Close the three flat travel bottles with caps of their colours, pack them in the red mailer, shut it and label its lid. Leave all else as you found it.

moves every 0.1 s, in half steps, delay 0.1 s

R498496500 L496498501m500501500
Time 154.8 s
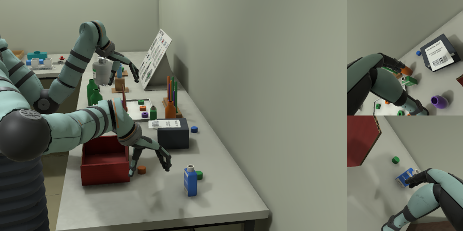C520 R484627492500600500591500542080t513490603i518589604m503590605e433570415 L456595599500600500409500458080t513510603i518411604m503410605e391608580

R497496508500492500500t500506501i500494501m500494500 L489504511500502500500t500494501i500506501m500506500
R496496519502480502500t500511501i500489501m500488500 L477514525500504500500t500489501i500511501m500512500e480518533
R496496533506466503500t500511501i500488501m500488500 L461526543498506498500t500488501i500512501m500512500e460530564
R496494547506454503500t500512500i500489500m500488500 L449538561498508498500t500488500i500511500m500512500e439536588
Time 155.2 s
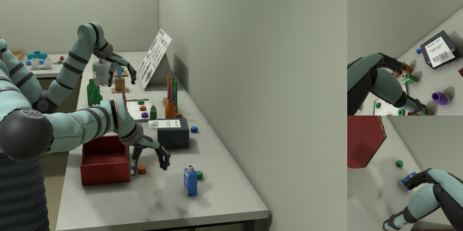C520 R484627496498600502584500555067t513499605i518579606m503579605e434569416 L452599604500600500408500461067t513501605i518421606m504421605e386612587

R497494555507446505500t500511500i500489500m500488500 L440546568498510500500i500506500m500507500e417534609
R497494557507442507500t500501500i500500499m500499500 L437550573498512500500t500492500i500505500m500503500e399524622
R497494557507440507500t500510500i500494500m500496500 L435550573498512500500t500498500i500501500m500502500e392516603
R497494557505440509500t500502500i500497500m500497500 L435550573498510500500t500497500i500501500
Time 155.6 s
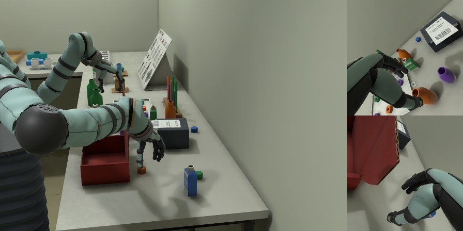C520 R483627509492600505553500585052t513507605i518572605m503572605e442570423 L438610620500600499405500469051t513492605i518428606m504427605e364618611

R499496557503440510500t500503500i500495500m500495500 L437548573498510500500t501486498i500508499m500506499
R497496559503438510500t500503500i500497500m500498500 L436548571498510498500t500498500i500502500m500503500
R494502563504434512500t501515498i500491499m500495499 L445544561500510498500t500494500i500504500m500503500
R488510566502430512500t500501500i500499500m500499500 L460536548500508500500t499506500i500499500m500500501
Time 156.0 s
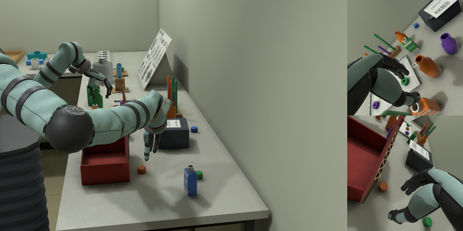C520 R483627522482598500507501600039t513514605i518565605m503567605e452576438 L425621635501600498403501477041t513486604i518432605m504431605e345620617

R486516562500430512500t500498500i500502500 L476524529i500499500
R485520554499436510500 L489512511
R485518544499448508500 L496506501t500502500
R490514530497464504500 L498502498
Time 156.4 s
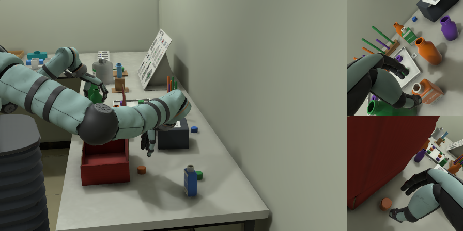C520 R480632534476596490459499591041t513513605i518566605m503567605e459581461 L422625639501600498402500478046t512490604i518431605m504431606e340620617

R492506515496480502500
R495500505500492500500
hold
hold
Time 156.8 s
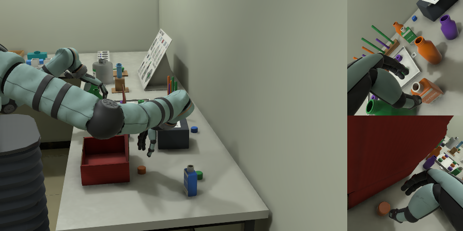C520 R479633536476596487451500587041t513513605i518567605m503567605e460581466 L422625639501600498402500478046t512490604i518431605m504431606e340620616

hold
L498498498
hold
R498494498
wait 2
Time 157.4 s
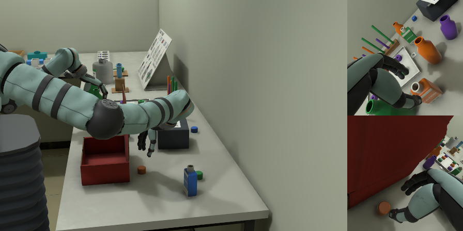C520 R479633536476596487451500587041t513513605i518567605m503567605e460581466 L422626639501600498402500478046t512490604i518431605m504431606e340620616

R498500496 L500500498
R495514495498500500500 L500512498500502500500e500504488
R493528493 L498526498500504500500e496508482
R491532493 L498532498500504500500
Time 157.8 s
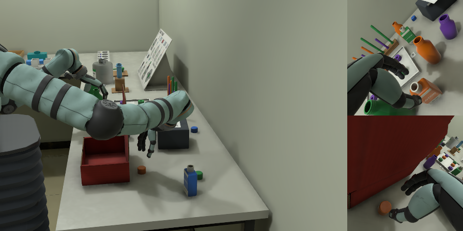C520 R479634536476596486451500587041t513513605i518567605m503567605e459582466 L422627639500600498402500479046t513490604i518431605m504431606e340620615

R491532493 L499532496500504500500
R491530493 L500530498
R491528493 L498530498
R491526495 L498526498
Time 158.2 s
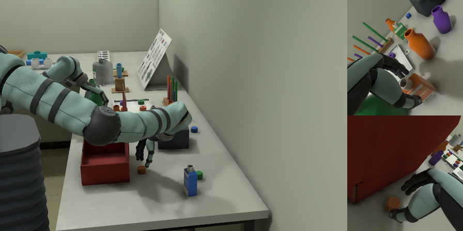C520 R477642534476596486451500587041t513513605i518567605m503567605e458586466 L422635639500600497402500481046t513490604i518431605m504431606e338622612

R491522495 L498522498
R494510497 L498512498
R498500498
hold
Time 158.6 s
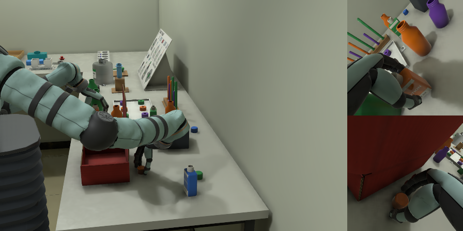C520 R476647533476596486451500587041t513513605i518567605m503567605e456588466 L422640638500600498402500481046t513490604i518431605m504431606e336623610

Rt500503500i500497500m500497500 Lt500496501i500503500m500503500
Rt500505500i500495500m500495500 Lt500494501i500505500m500506500
Rt500505500i500495500m500495500 Lt500495500i500505500
Rt500505500i500495500m500495500 Lt500495500i500505500m500506500
Rt500504500i500495500m500495500 Lt500495500i500505500m500506500
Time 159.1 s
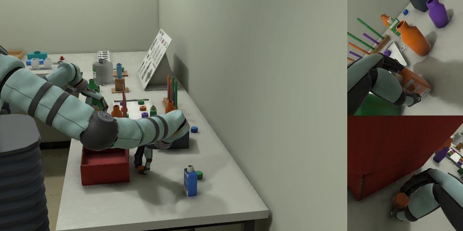C520 R476647533476596486451500587033t513516605i518562605m504563605e456588466 L422640638500600498402500481037t513486605i518435605m504436606e336623610

Rt500504500i500495500m500495500 Lt500496500i500505500m500506500
Rt500504500i500495500m500495500 Lt500495500i500505500m500506500
Rt500505500i500495500m500495500 Lt500495500i500505500m500506500
Rt499500500i500497500m500494500 Lt500500499i500506500m500501500
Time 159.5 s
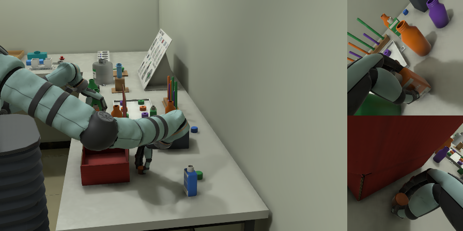C520 R476647533476596486451500587023t513521605i518556605m504556606e456588466 L422640638500600498402500481026t513481605i518442606m504443606e336623610

Rt500503499m500499499 Lt500497499i500502500m500502499
Rt500508498i500496499m500499499 Lt500492498i500503499m500503498
Rt501512497i500495498 Lt501487497i500504498m500504498
Rm500498499 Lt501486497i500506498m500504498
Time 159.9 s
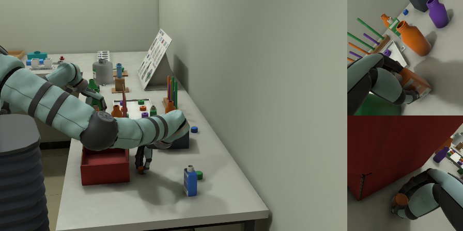C520 R476647533476596486451500587021t513521605i518555606m503555605e456588466 L422640638500600498402500481024t513481604i518443606m504444606e336623610

Rt501511497i499494498m500496498 Lt501488497
Rt501510498 Lm500505499
Rm500495499 Lt501489498
Rt501510498i500493498
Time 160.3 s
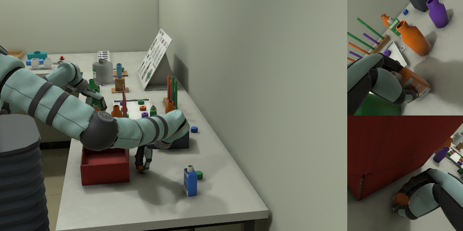C520 R476647533476596486451500587020t513522604i517555605m503555605e456588466 L422640638500600498402500481023t513480604i518443605m503444606e336623610

hold
Rt501511497
R498498500i500493498
hold
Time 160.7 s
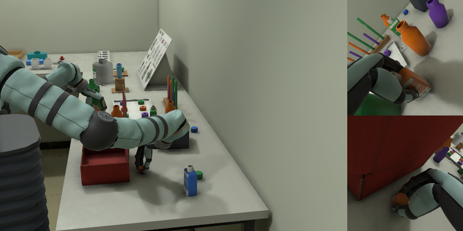C520 R476647533476596486451500587020t513522604i518555605m503555606e456588466 L422640638500600498402500481023t513480604i518443605m503444606e336623610

hold
hold
hold
L498496498
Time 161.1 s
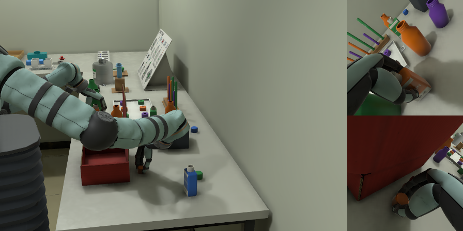C520 R476647533476596486451500587020t513522604i518555605m503555606e456588466 L422640638500600498402500481023t513480604i518443605m503444606e336623610

L498494498
hold
hold
hold
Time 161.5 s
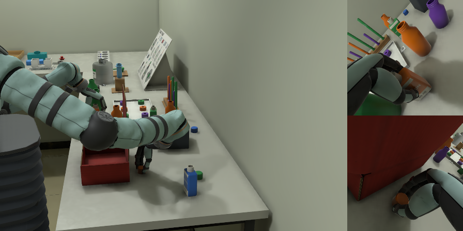C520 R476647533476596486451500587020t513522604i518555605m503555606e456588466 L422640638500600498402500481023t513480604i518443605m503444606e336623610

R500476498 L498476498
R500452498 L498456498
R498430500500504500500 L499452496e518494512
R498412500500506500500 L499456494e518496512
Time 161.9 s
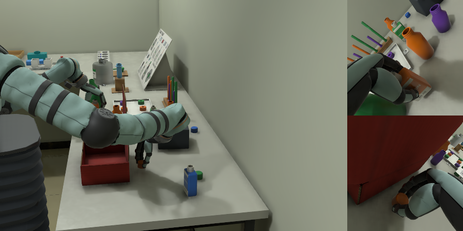C520 R476640533476596486451501587020t513522604i518555605m503555606e457586464 L422634638500600498402500481023t513480604i518443605m503444606e337622612

R498400500500508500500 L499458494e516494514
R498392500500510502500 L499462494
R498388498500512502500 L499462492
R498390498500512502500 L499462490
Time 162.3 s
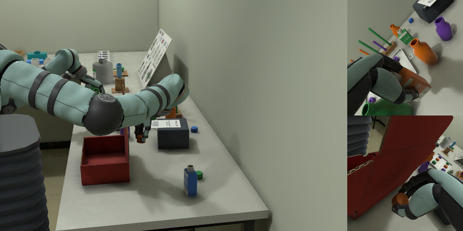C520 R476615533475596488459501591020t513522604i518555605m503555606e461572457 L422624637500600498402500481023t513480604i518443605m503444606e341620616

R498390500500510502500 L501462492
R498390500500510500500 L501462492
R498392500500512500500 L499462492
R498392500500512502500 L499462492
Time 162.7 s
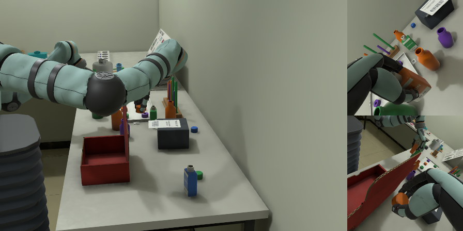C520 R476591534474596490467501594019t513523604i518555605m503555606e463559453 L423616635500600498402500481023t513480604i518443605m503444606e344618620

R498398498500510502500 L499464492e516490516
R498408498500508500500 L499466494e516490514
R498430500500506500500i499494499m501494498 L499476496e512490515
R498452500500504500500 L499484496
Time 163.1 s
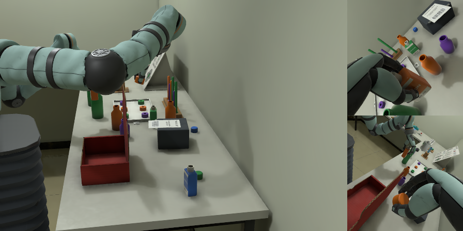C520 R476571534473596492473501596019t513523604i518554605m503555606e464548453 L423610633500600498402500481023t513480604i518443605m503444606e346615624

R498474500 L498490498
L498494498
hold
hold
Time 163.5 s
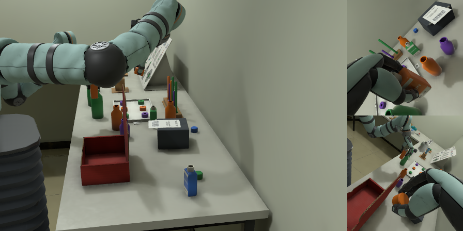C520 R476568534473596492474501597019t513522604i518554605m503555606e464547453 L423609633500600498402500481023t513480604i518443605m503444606e347615625

B499501499
R498498498 B495507490
B487519474
B479531458
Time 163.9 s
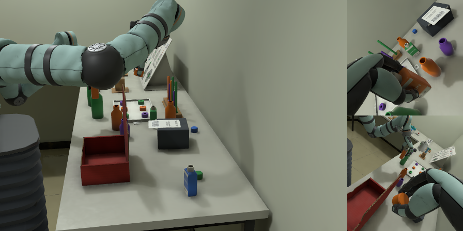C520 R474570530472596493478500597019t513522604i518554605m503555606e457547452 L424609632499600498401499485023t513480604i518443605m503444606e346615627

B474540448
B472544443
R497496504500500500500 B473543444
B477536452
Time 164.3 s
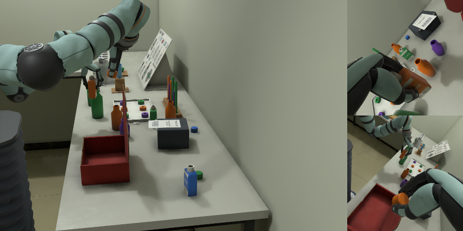C520 R455568525473596497492501600019t513522604i518554605m503555606e434547448 L421609633500600498400500500023t513480604i518443605m503444606e345615636

Lt500489497 B484524467
B492511484
hold
hold
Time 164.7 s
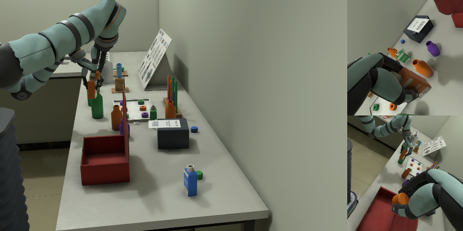C520 R447569522472596499501501600019t513522604i518554605m503555606e414547448 L422609632500600498400500508023t513480604i518443605m503444606e347615644

hold
hold
hold
hold
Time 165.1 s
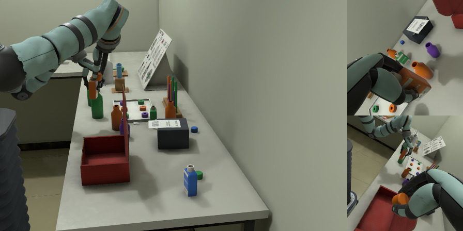C520 R447569522472596500501501600019t513522604i518554605m503555606e414547447 L422609632500600498400500508023t513480604i518443605m503444606e346615644

hold
hold
hold
R491514511500502500500t499510498m501494497 L498496482
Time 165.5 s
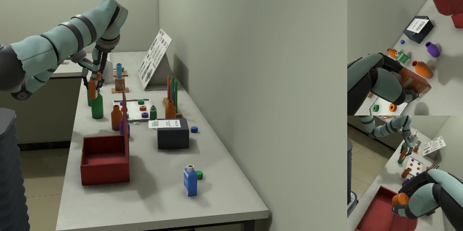C520 R447569522472596500501501600019t513522604i518554605m503555606e414547448 L422609632500600498400500508023t513480604i518443605m503444606e346615644

R483534524500504500500 L499496462500498500500
R479556537500506500500 L500498439e519508475
R476572547502508500500 L502498423500496500500e524512465
R474580552502508500500t501512497m500495498 L505502415t500489498m501506498e527512460
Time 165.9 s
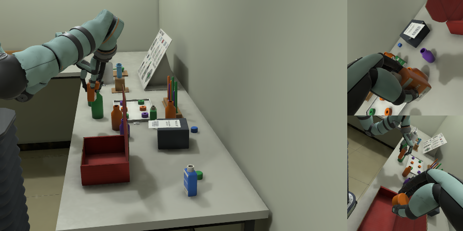C520 R444579528472596500504501600020t512521605i518554605m504555605e414551448 L422609622499600498400500507023t513480604i518443605m503444606e348616641

R475584554500508500500 L504508409500498498500e524514455
R477582553500508498500 L506524408498496498500
R479578553502510498500 L506540408
R482570547502508500500 L507556414500498500500
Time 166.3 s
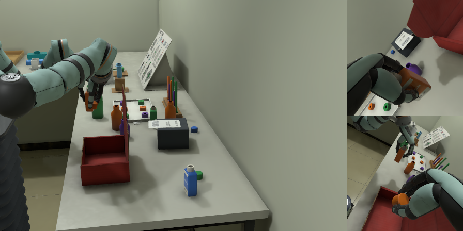C520 R439598540472596502510501599020t512522605i518554605m504555605e415563452 L424614602500600498400500504023t513480605i518444605m504444606e353619631

R487562540502508500500 L508566420
R492554535500508498500 L509566428
R494548531500506498500 L508562438
R495534523 L504554455
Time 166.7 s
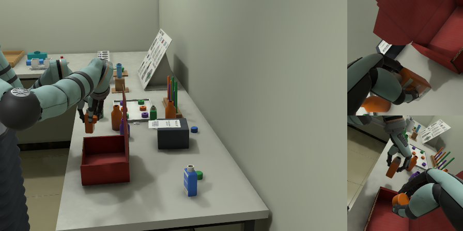C520 R437612549472596504516500599020t512522605i518554605m504555605e416572458 L427628584500600498400500503023t513480605i518444605m504444606e351622623

R496520515500502500500 L502544471498498500500
R495508509500502500500 L500536486
R496500502 L498530496t501491498i499505499m500504498e496496517
L498516502t500497500i500502500m500501500e498496516
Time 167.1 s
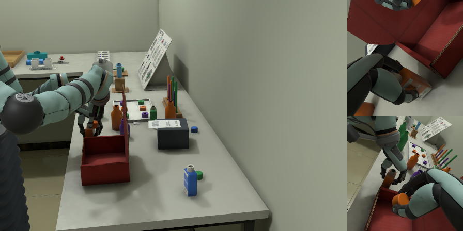C520 R436616552472596505518500598020t512522605i518554605m504555605e415576461 L427639578500600498400500502023t513480605i518444605m504444606e350622623

L498502502t500501500i500499500m500499500
Rt502512497 L498498500t500501500i500499500m500499500
Lt500502500i500498500m500498500
Lt500502500i500497500m500497500
